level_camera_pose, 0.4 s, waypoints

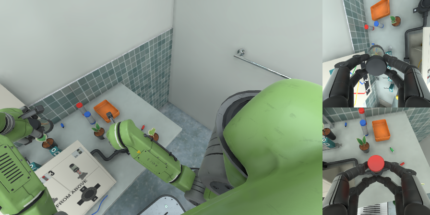R -198 612 319, -35 82 45, 79 1 62, 26, tips 18 -21 146, 18 22 146, -18 6 142, -18 -6 142. L -448 456 266, -28 84 46, 51 54 -67, 29, tips 19 22 145, 18 -23 145, -18 -22 146, -18 23 145. Base. Camera 814, 0 80 60, 100 0 0
R450653330465582545579501562026t500500500i500500500m500500500r500500500 L388614316472584546551554433029t500500500i500500500m500500500r500500500 B500500500

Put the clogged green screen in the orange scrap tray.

R450648330466582545579500561012t500516494i500477491m500493497r500506497 L388614317472584546550553432015t499476490i503535483m503534483r503465483
